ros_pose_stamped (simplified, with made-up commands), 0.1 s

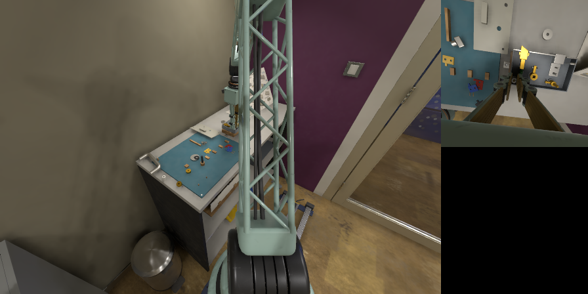R 497 -621 68, 1 0 -100, -1 -100 0, 14. Head -53 39. Camera 31 141 618, 46 -62 -63, -80 -60 0
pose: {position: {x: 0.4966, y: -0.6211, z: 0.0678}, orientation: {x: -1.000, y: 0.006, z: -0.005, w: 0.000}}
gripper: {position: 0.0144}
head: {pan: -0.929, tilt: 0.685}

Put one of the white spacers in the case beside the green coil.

pose: {position: {x: 0.4966, y: -0.6211, z: 0.0683}, orientation: {x: -1.000, y: 0.006, z: -0.005, w: 0.000}}
gripper: {position: 0.0247}
head: {pan: -0.928, tilt: 0.683}
